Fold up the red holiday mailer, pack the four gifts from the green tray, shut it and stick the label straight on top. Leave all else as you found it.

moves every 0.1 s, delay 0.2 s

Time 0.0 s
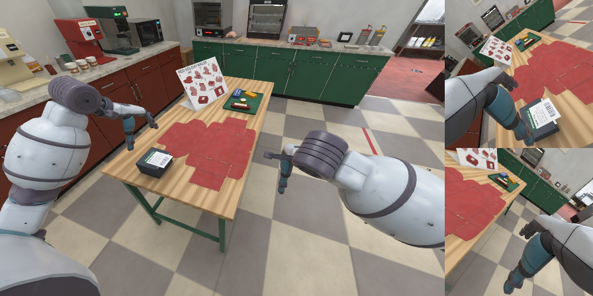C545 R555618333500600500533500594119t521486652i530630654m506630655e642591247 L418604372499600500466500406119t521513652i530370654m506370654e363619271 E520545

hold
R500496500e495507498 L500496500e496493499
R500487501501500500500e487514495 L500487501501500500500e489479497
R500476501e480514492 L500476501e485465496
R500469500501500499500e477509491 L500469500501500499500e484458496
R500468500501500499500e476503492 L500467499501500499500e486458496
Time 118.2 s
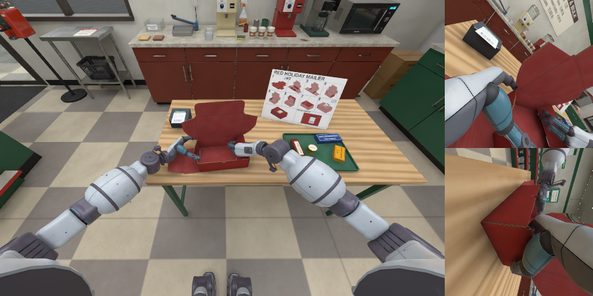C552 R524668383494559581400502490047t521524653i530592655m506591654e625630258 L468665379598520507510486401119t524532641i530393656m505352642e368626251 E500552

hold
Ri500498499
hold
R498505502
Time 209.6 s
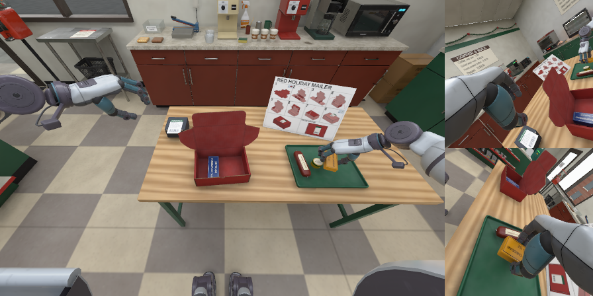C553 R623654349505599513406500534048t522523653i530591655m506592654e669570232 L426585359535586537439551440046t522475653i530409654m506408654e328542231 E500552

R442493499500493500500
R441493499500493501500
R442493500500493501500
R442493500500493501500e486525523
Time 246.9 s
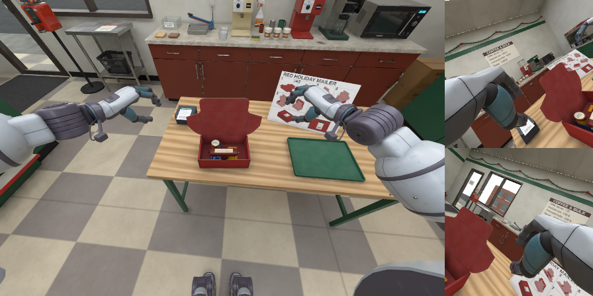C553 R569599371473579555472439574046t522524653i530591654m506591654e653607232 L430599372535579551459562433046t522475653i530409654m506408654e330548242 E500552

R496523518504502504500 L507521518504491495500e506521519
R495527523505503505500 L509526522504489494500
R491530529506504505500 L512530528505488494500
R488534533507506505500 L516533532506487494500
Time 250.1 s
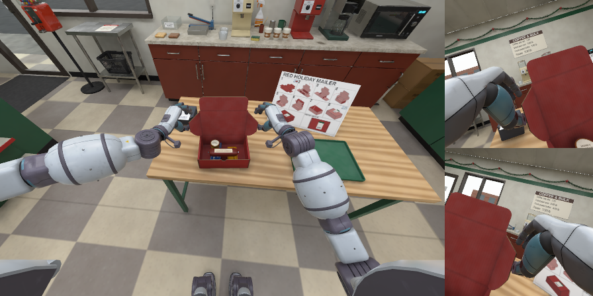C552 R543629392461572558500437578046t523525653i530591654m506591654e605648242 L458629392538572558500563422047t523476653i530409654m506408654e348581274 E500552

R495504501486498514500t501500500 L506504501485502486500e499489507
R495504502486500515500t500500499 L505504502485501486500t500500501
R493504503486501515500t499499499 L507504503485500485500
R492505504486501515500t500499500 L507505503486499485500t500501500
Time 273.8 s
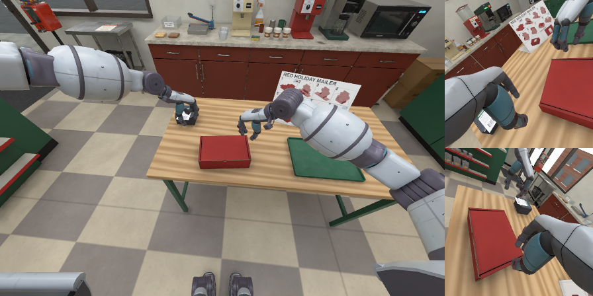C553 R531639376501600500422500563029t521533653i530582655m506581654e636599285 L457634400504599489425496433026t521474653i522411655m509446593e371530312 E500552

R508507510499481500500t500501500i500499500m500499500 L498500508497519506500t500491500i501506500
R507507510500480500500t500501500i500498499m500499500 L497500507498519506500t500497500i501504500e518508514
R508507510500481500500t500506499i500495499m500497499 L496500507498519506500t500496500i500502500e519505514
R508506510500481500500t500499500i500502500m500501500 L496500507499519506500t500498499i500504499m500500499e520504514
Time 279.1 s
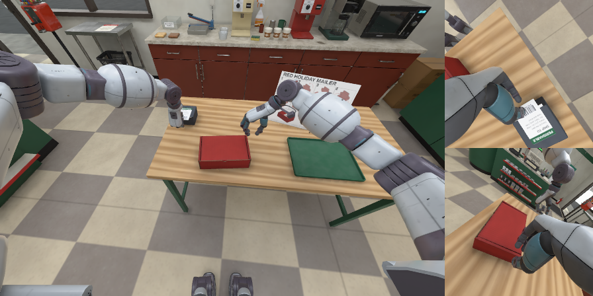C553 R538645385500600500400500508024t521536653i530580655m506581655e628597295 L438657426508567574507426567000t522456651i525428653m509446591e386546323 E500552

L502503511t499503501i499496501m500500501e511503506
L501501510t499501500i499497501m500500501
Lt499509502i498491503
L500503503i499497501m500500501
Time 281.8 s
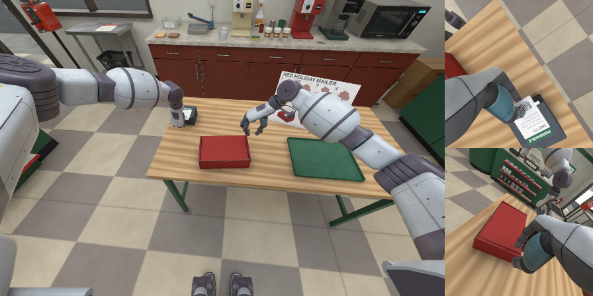C552 R538645385500600500400500508024t521536653i530580655m506581655e628597296 L438660430507567574506426566000t521459653i525433655m508446593e390548326 E500552

Lt501491497i501506497m500500496
Lt500496499i500501500m500500496
L500500501m500500496
L500496502t500496499i500501500m500500496
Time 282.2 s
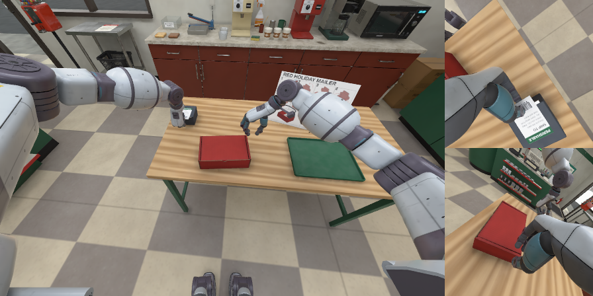C552 R538645385500600500400500508024t521536653i530580655m506581655e628597296 L438659430507566574506425566000t522457653i525436653m508446588e390548326 E500552

L500489505499501500500t501494498i501505498
L501483509t501493499i501507498m500500498
L501479513t500494499m500499498
L501478514t500494499i501506498m500499497
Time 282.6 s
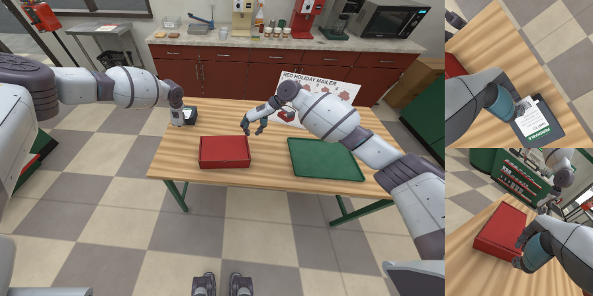C552 R538644385500600500400500508024t521536653i530580655m506581655e628597296 L438657431508567574507426567000t522454652i525436653m508446584e390547326 E500552

L501476514t500492498i501508498e506488504
L502476513i502508497m500500497
L501476513t501492497
L501476513t501490497i501509497
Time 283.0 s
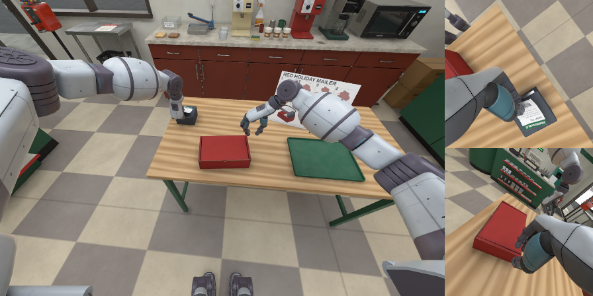C553 R538645385500600500400500508024t521536653i530580655m506581655e628597295 L439648436508567574507426567000t521453652i525437654m509445581e392543327 E500552

L501474511t501491497
L501471506i501509497e501485500
L501472502m500499499e498483499
L500477500
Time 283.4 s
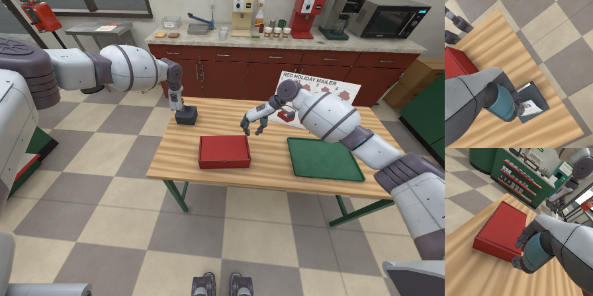C553 R538644385500600500400500508024t521536653i530580655m506581655e628597295 L439638441508567574507426567000t521454652i525438654m509445579e394539328 E500552

L499489498
L499494500
hold
hold
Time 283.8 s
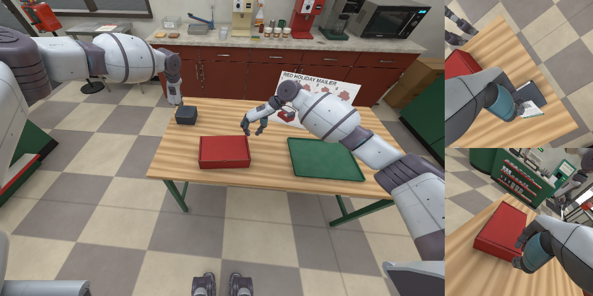C552 R538644385500600500400500508024t521536653i530580655m506581655e628597295 L439630441508567574507426567000t521454652i526438654m509444578e392535327 E500552

hold
L505499495501499500500
L510499488
L519499476501497499500
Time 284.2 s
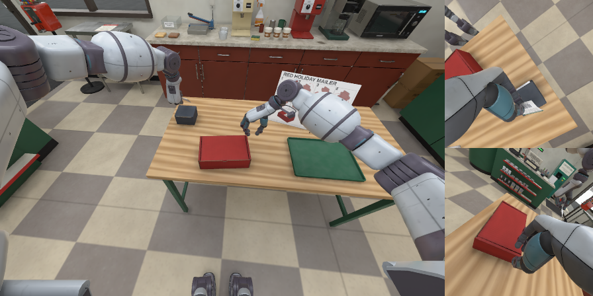C553 R538644385500600500400500508024t521536653i530580655m506581655e628597295 L439629441508567574507426567000t521454652i526438654m509444578e392535327 E500552

L526498467501496498500e490488493
L533497459502495497500e490485493
L537496456502495497500e492485493
L538498454502495497500e494488495
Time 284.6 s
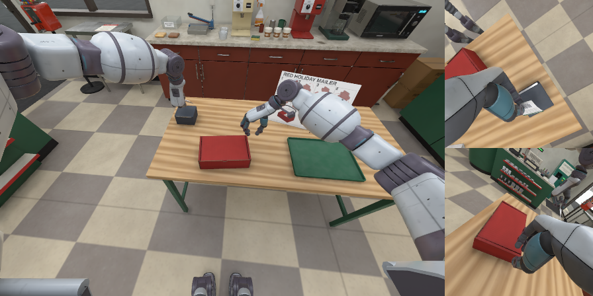C553 R538644385500600500400500508024t521536653i530580655m506581655e628597295 L447629431506565575502424565000t521454652i526438654m509444578e389531324 E500552

L538497455502495496500t502490497e497488497
L537498454501495496500e499490498
L538497455501495496500e502491500
L538497455502495497500
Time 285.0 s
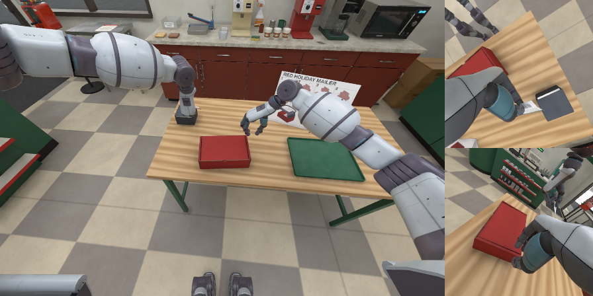C552 R538645385500600500400500508024t521536653i530580655m506581655e628597295 L463628413503562578494422562000t521454652i526438654m509444578e387526323 E500552

L538500454502495497500
L538502454502495497500
L538504455502495497500e515500508
L538511455502495497500e519504510
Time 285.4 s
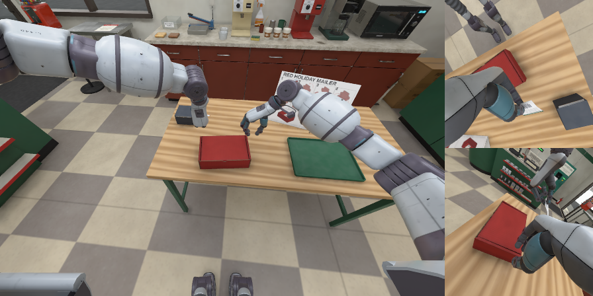C552 R538644385500600500400500508024t521536653i530580655m506581655e628597295 L478627395500560580486421559000t521454652i526438654m509444578e390524324 E500552

L537514457502495496500e521509511
L535516459502496496500
L531516463501496497500
L523516473501497498500
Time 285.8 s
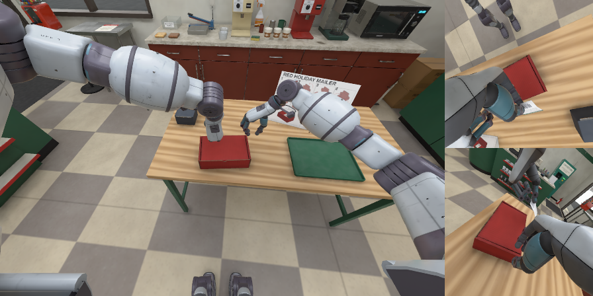C552 R538645385500600500400500508024t521536653i530580655m506581655e628597296 L493631378497557582478419555000t521454652i526438654m509444578e398528329 E500552

L515515483
L506517492
L502517497
L499514500
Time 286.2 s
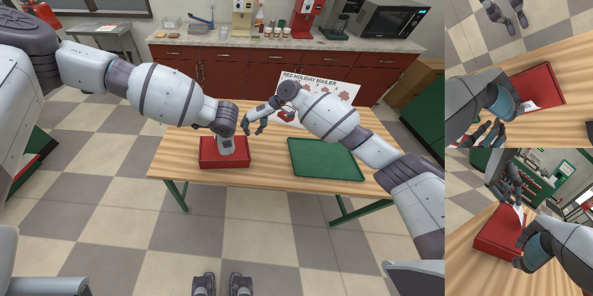C553 R538645385500600500400500508024t521536653i530580655m506581655e628597296 L501638367495556583475419553000t521454652i526438654m509444578e404534332 E500552

L500510500
L500504500
L500502499
L500502499501500500500t503490497i501508497
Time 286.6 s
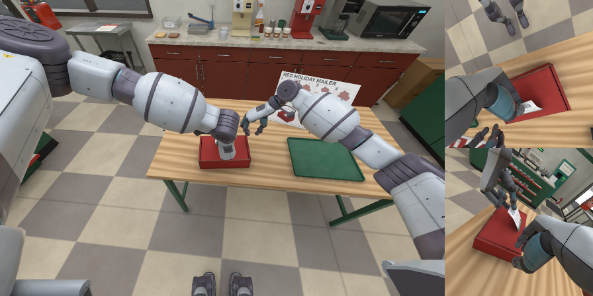C553 R538645385500600500400500508024t521536653i530580655m506581655e628597296 L502643367495556583475419553000t521454652i526438654m509444578e405537333 E500552

L500502499
L500502499
L500501499
L500502499
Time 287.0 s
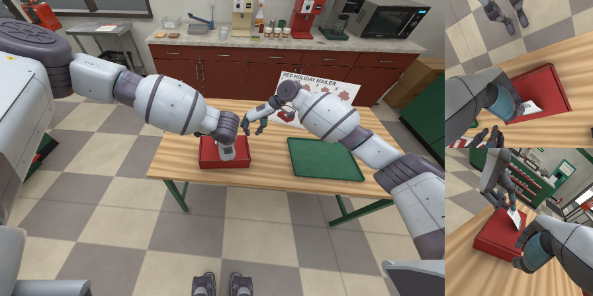C552 R538645385500600500400500508024t521536653i530580655m506581655e628597296 L502643367495555583475419553000t522454652i525438654m509444578e405537333 E500552

L500502499
hold
L500502499501500500500
L500503499
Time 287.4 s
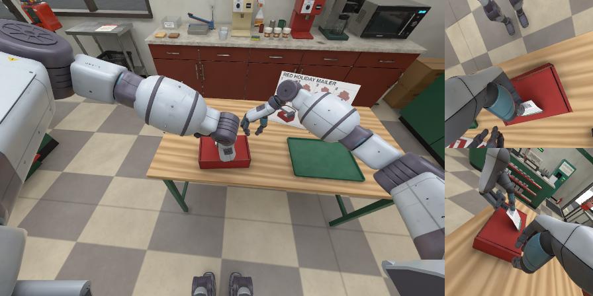C553 R538645385500600500400500508024t521536653i530580655m506581655e628597296 L502644367495555583475419553000t522454652i525438654m509444578e405538333 E500552

L500505497
R500500500500499500500 L500508496501500500500
L500513493
L500517492501500500500e504511502
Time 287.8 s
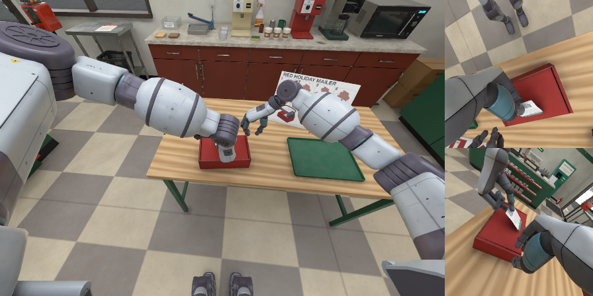C553 R538645385500600500400500508024t521536653i530580655m506581655e628597296 L502645366495555584475418552000t522454652i525438654m509444578e405539333 E500552

L500518493e504512502
L501517494501500500500e504512502
L501513495e502510501
L500507497
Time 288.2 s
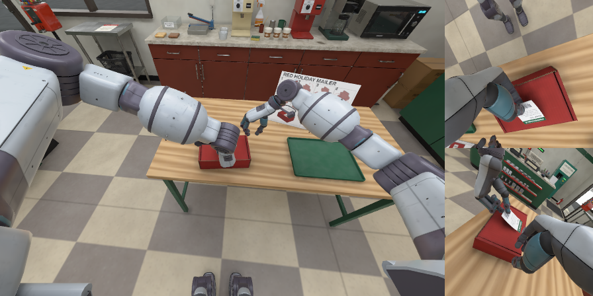C553 R538645385500600500400500507024t521536653i530580655m506581655e628597296 L502652363495554584475418551000t522454652i525438654m509444578e406544333 E500552

R500500499
hold
hold
hold
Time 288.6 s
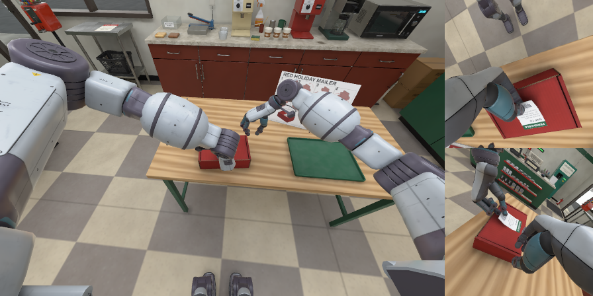C553 R538644385500600500400500507024t521536653i530580655m506581655e628597295 L502654362495553585475417550000t522454652i525438654m509444578e407546333 E500552

R493501500
R485502499
R470503499501499500500
R458504498501498499500 L500500500
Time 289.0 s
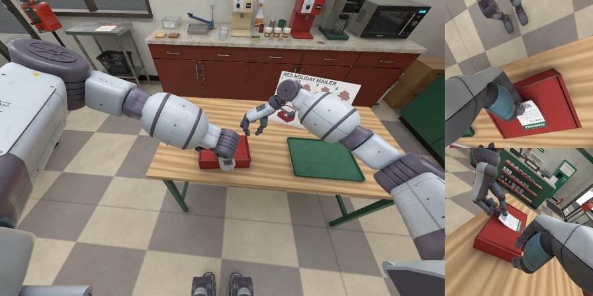C553 R536645385500600500400500507024t521536653i530580655m506581655e627598296 L502654362495553585475417550000t522454652i525438654m509444578e406546333 E500552

R447505497
R445506497500498500500e469507519
R449508498e471507517
R457510499500499500500
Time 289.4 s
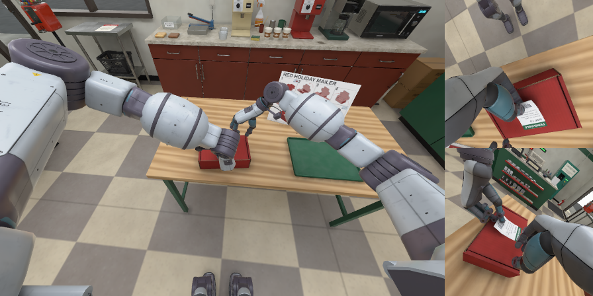C553 R519647384501600500400501505024t521536653i530580655m506580655e617601303 L502654362495553585475417550000t522454652i525438654m509444578e407546333 E500552

R466514498
R473515499 L500500500
R483514500
R491513499
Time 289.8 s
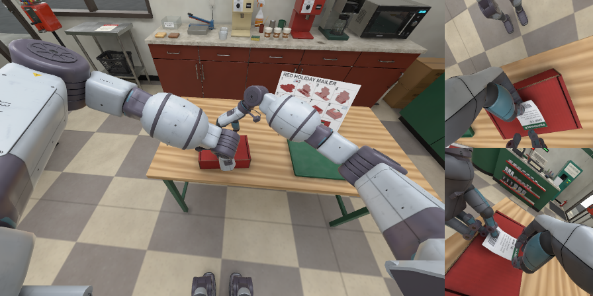C553 R503651383501600500400501504024t521536653i530580655m506580655e607604307 L502654362495553585475417550000t522454652i525438654m509444578e407545333 E500552

R498511500
R500510500
R501509500
hold
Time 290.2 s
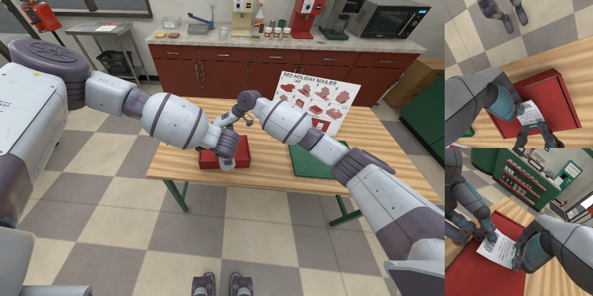C552 R499655383500600500400500504023t521536653i530579654m506580654e605606307 L502654362495553585475417550000t522454652i525438654m509444578e407546334 E500552

R501509500i500502500
R501508500
R502504500
R501499498
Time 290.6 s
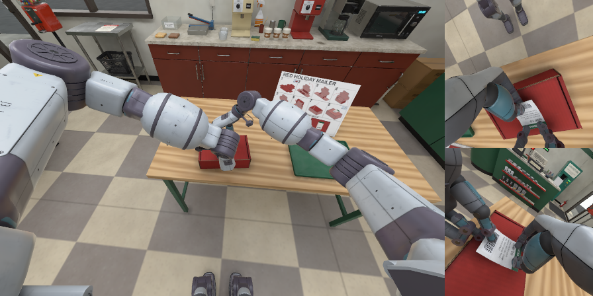C552 R499655384500600500400500504023t522536653i530579654m506580654e605606308 L502655362495553585475417550000t522454652i525438654m509444578e407546334 E500552

R501496489t500499500
R501495481i500501501m499500501
R502498481
R501505487i500499500
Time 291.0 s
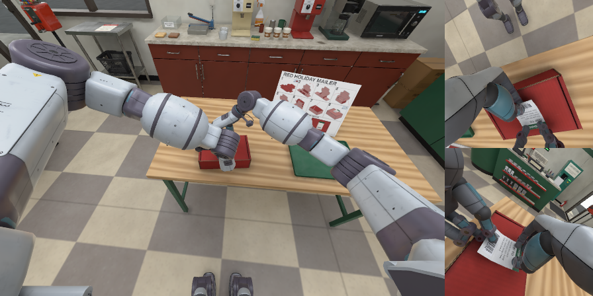C553 R499654380501600500400501504025t521536653i530581654m506580655e607606305 L502655361495553585475417551000t522454652i525438654m509444578e407545333 E500552

R500510494m500500499
R500510499m501500499
R501509500t500501500
hold
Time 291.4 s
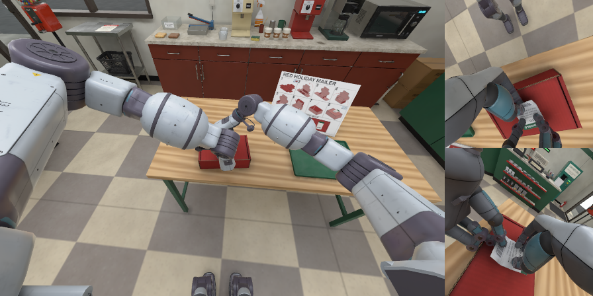C552 R499655376500600501400500504025t522535653i530580654m505580655e609607304 L502654362495553585475417550000t522454652i525438654m509444578e407546334 E500552

R501508500
hold
hold
R501509500t499500500i500503500m500503500 Lt502495499i501505499
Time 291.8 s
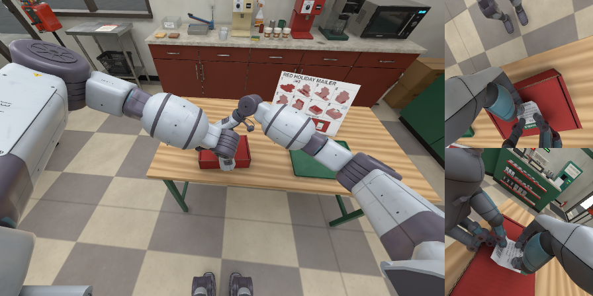C552 R499655376500600500400500504025t522535653i530580654m506580654e609607304 L502655362495553585475417550000t522453652i525437654m509444578e407546334 E500552

Rt499499500m500503501 L500498501t500501500i500500501
Ri500504501 L500497501
Rm499503501 L500497502i500499500
L500498502t500501500
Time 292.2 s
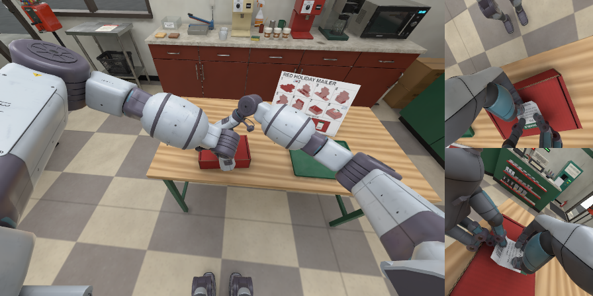C552 R500655376501600500400501504025t521535653i530581654m506581654e609607304 L502654362495553585475417550000t522454653i525436655m509444578e407545334 E500552

Rt499498500i501504501 L500497502t500501500i499496500
Ri501505501 L500497501t500504500i498491500m500500501
L500497501t500510500i497481500m500501506
Ri500506501 L500497501t500511500i497476498m500500507
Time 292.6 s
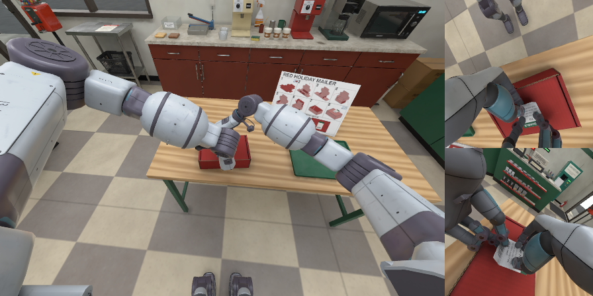C552 R499655376500600500400500504026t522535653i530580654m505582654e609608304 L502653363495553585475417550000t521456653i525436655m509444578e406545334 E500552

R501509500t499498501m500503502 Lt500507500i498478496m500503508
Lt500502500i498481497m500502506
Ri500506502 Lt500498500i497483499m500499504
Ri500505502 Li497485501m500500503
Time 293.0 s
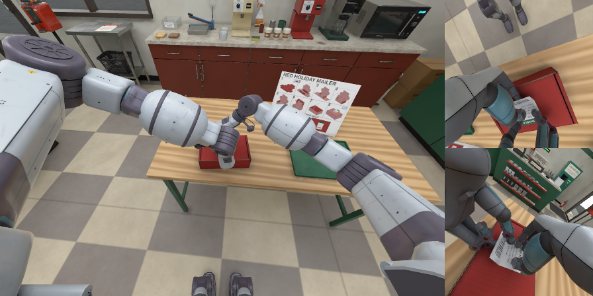C552 R500655376500600500400500504027t522534653i530581654m505582654e609607304 L501652364495553585475417550013t521466653i524420652m509446587e406544334 E500552

Rt499497501m501504502 L503503495i497486502m500500503
Li497486503m500500503
Ri500506501 Li497485504
Rt498497500 Li497485504m500500502
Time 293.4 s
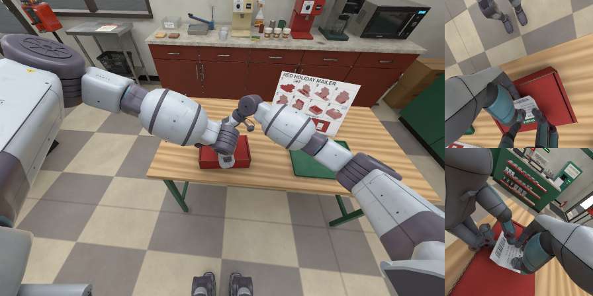C552 R500655377500600500400500504027t522534653i530582655m506582655e609608304 L501652364495553585475417550011t521464653i524420651m509446591e406544334 E500552

Li497485504m500500501
L502503499
Rm500503501 L502503498
L502503496i497485503
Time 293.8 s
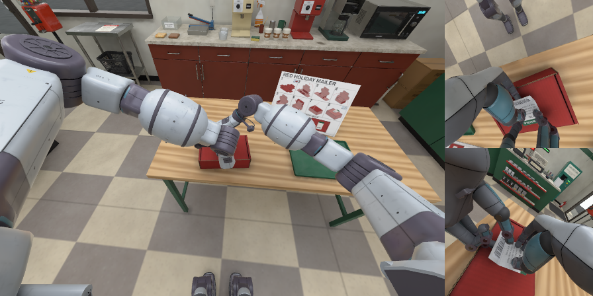C552 R500655377500600501400500504028t521534653i530582655m506582655e609608304 L501652363495553585475417550011t521464653i523419654m509446593e406544334 E500552

L502503494
Rm499503501 L502503493
L502503492i497486501
Rt498496500 L501503491
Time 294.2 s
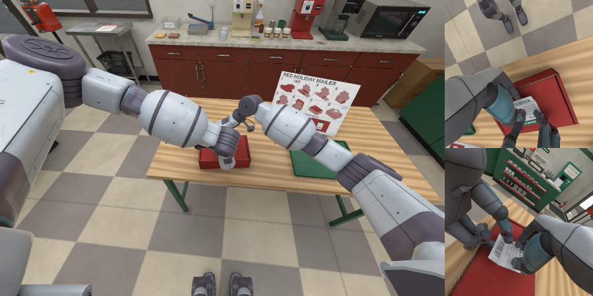C552 R500655376500600501400500504028t521534653i530582655m506582654e609608304 L502652362495552585475417550011t521464653i523419656m509446593e406544334 E500552

R500501501500500500500 L500501502500500500500
hold
Rt500499501
Rt501502500i500499500m500499500 Li498490501
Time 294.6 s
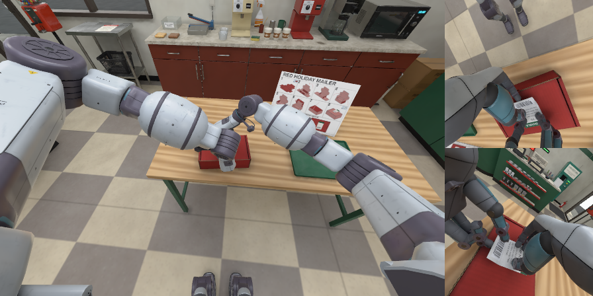C552 R499655376499600500400499504033t520531653i530586655m505584655e609608304 L502651361495552585475417549013t521464653i523417656m509446593e406544334 E500552

Ri500498500 Li498492500
Ri500497499 Li499493500
Rt501502500i500497499m500498499 Li499495500
Rt501501500i500497499 Li499496501
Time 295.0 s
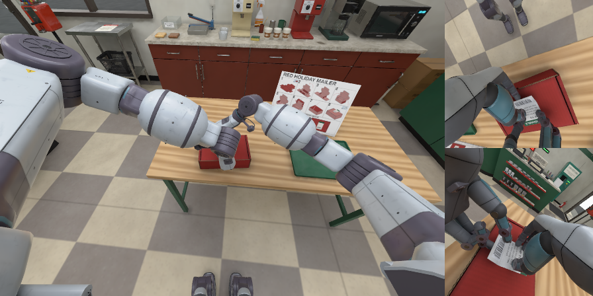C552 R499655376500600501400500504032t520532653i530586656m505584655e609608304 L502651361495553585475417550014t521464653i522414656m509446593e406544334 E500552

Li499496501
Li499497501
Li499498500
Li499498500
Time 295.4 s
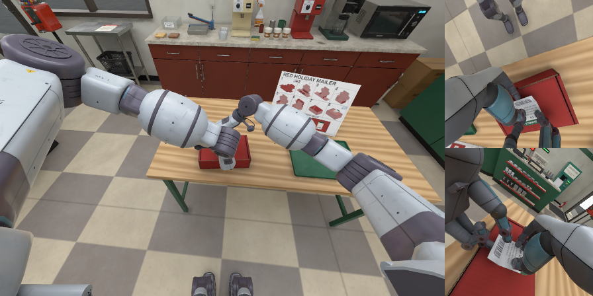C552 R499655376500600501400500504028t521534653i530582654m505582654e609608304 L502651361495553585475417550013t521464653i522415656m509446593e406544333 E500552

Li499499500
L499503499i499499500
L500504497500500500500i499499500
L500504495i499500500
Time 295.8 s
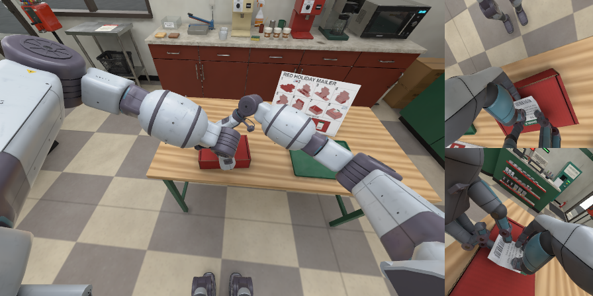C552 R499655376500600501400500504028t521534653i530582654m505582654e609608303 L502651361495552585475417550013t521464653i523417655m509446593e406544333 E500552

L500504494i499499500
L500504494i499499500
L500504494499500499500
L500503494
